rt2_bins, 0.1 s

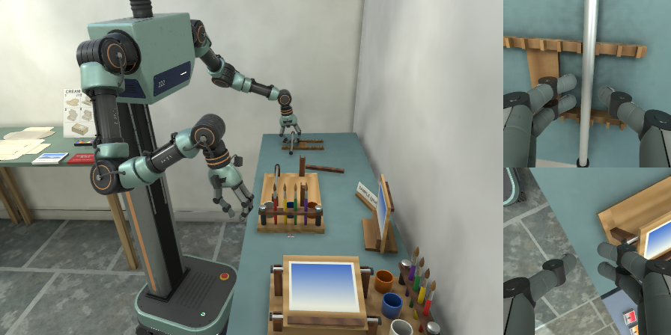R 472 -320 238, 22 2 -98, 97 -12 21, 21, tips 0 -20 145, 12 19 146, -12 19 146. L 379 598 32, 15 3 -99, -97 -21 -15, 22, tips 0 20 146, 12 -19 147, -12 -19 146. Base. Camera 794 -973 767, -34 81 -48, 93 35 -6

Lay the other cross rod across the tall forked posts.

0 128 128 128 128 128 128 210 128 128 128 128 128 128 128 128 128 128 128 128 128 128 128 211 128 128 128 128 128 128 128 128 128 128 128 128
